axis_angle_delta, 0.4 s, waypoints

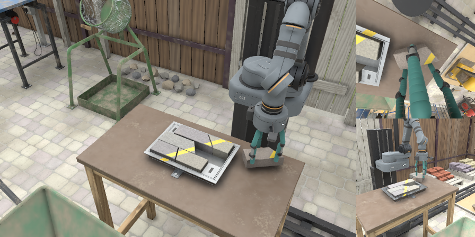R 380 142 57, 0 0 -100, -91 41 0, 80. Camera 1208 308 853, -67 -41 -62, -51 86 -2

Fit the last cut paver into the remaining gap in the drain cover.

position: 0.8 -2.3 5.3; rotation: 0.00 0.00 1.00 26.5; gripper: 7.1
